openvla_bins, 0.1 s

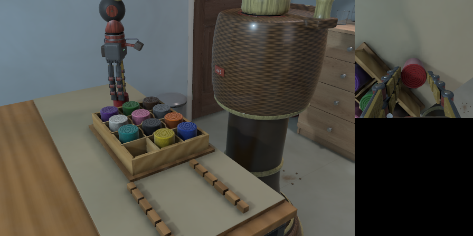R -204 -96 1077, 0 89 45, 10 -45 89, 54. Base. Camera 1257, 0 -89 -45

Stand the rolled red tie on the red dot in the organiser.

128 125 127 128 128 128 96 128 128 128
